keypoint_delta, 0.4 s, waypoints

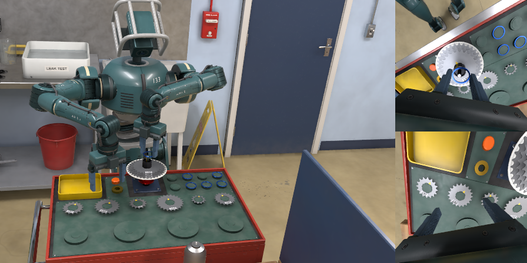R -227 831 1276, 0 100 0, 77 0 64, 98. L -107 794 1441, 0 100 0, 89 0 -45, 41. Base. Camera 1898, 4 43 90, 100 -9 0

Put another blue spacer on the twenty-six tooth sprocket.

R498557496499499499500500498 L496520498492500503507500496 B500500500
